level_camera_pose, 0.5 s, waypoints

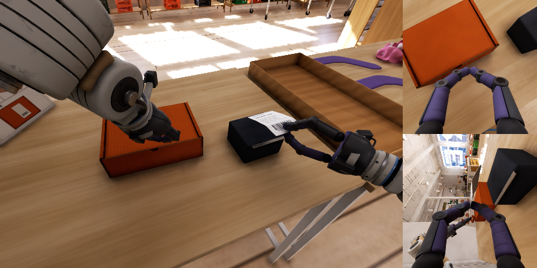R 193 294 318, -73 7 69, 5 100 -5, 0, tips 0 -6 145, 0 7 146. L -91 312 308, 8 87 49, 99 0 -15, 0, tips 0 7 145, 0 -6 146. Base. Head 9 44. Camera 448, 0 69 72, 100 0 0
R548573330427507569505600495000t500500500i500500500 L477578327508587549599500485000t500500500i500500500 B500500500 E500500

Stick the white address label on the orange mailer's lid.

R523573335429510570506600492000t500505497i500491496 L468577337517584551595500469000t500497499i500504498
